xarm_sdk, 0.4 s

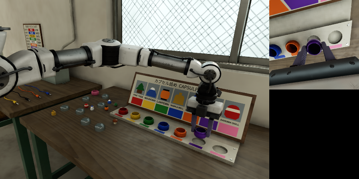R 740 -378 60, 1 -1 -100, 3 -100 1, 44. Base. Camera 137 -526 416, 75 58 -33, 62 -79 2
arm.set_servo_cartesian([739.8, -377.7, 59.9, 179.3, -0.4, 1.7])
arm.set_gripper_position(343)
base.move(0.0, 0.0, 0.0)

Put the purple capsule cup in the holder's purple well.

arm.set_servo_cartesian([740.0, -376.6, 33.6, 179.4, -0.4, 1.7])
arm.set_gripper_position(322)
base.move(-0.2, 0.2, 0.0)
